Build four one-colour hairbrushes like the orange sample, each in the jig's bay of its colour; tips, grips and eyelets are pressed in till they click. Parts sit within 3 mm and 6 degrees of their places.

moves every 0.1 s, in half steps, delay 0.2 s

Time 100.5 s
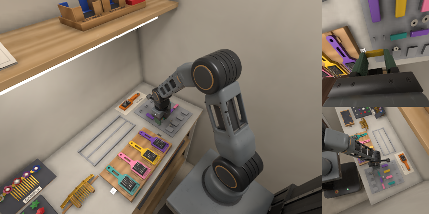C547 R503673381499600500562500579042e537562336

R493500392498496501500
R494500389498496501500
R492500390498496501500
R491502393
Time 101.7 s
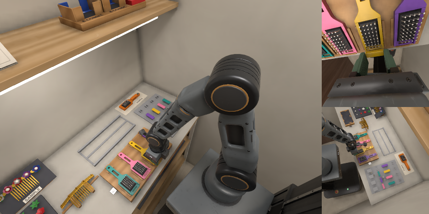C547 R499677330500600500557500582042e538553312

hold
hold
hold
R500502500498498501500
R500506500497500503500
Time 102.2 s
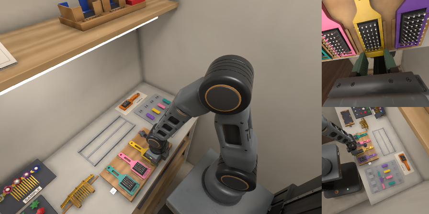C547 R499679330500600500557500582042e536554313

R500508500497500503500
R501506497
R502504499498500501500
R501504502500500500500
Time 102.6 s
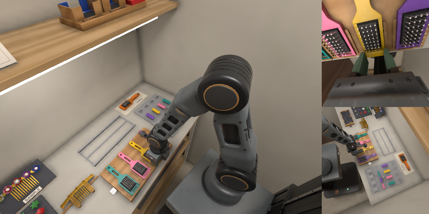C547 R499680330498600498557503582042e535555314

R501504504504500499500
R500504500505500496500
hold
R499502498
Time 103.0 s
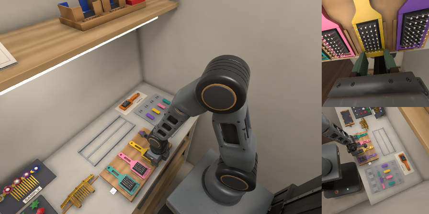C547 R500681330499600499556502582042e534555314

R497502499
R498502501
hold
R499500503
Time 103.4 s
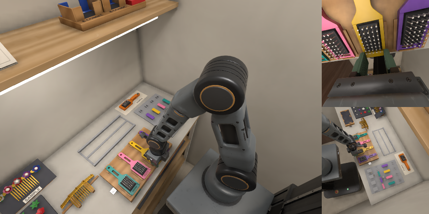C547 R499682330500600500557500582042e533556314

R498502501
R500504500
R500504500
hold
